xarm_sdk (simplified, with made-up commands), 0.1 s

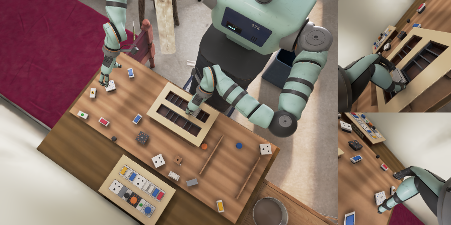R 508 -351 173, 0 0 -100, 100 0 0, 81, tips 13 -10 103, 18 89 104, 3 90 105. L 425 -13 90, 0 0 -100, -100 0 0, 27, tips 12 -11 104, 13 -64 105, 6 -38 53. Base. Camera 708 57 1107, -20 -13 -97, -55 83 0
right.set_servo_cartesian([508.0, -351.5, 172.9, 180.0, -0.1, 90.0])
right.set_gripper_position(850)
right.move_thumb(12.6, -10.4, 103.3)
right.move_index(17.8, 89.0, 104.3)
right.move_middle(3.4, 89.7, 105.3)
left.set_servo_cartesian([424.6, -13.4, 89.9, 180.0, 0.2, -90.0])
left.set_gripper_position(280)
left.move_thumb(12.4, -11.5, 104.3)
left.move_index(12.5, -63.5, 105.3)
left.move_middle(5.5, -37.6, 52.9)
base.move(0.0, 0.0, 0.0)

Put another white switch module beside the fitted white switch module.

right.move_thumb(12.6, -10.3, 103.3)
left.set_servo_cartesian([425.1, -13.8, 88.6, 180.0, 0.2, -90.0])
left.set_gripper_position(122)
left.move_thumb(13.7, -24.1, 102.6)
left.move_index(13.8, -50.8, 103.1)
left.move_middle(5.5, -37.7, 52.9)
base.move(0.0, 0.1, 0.0)
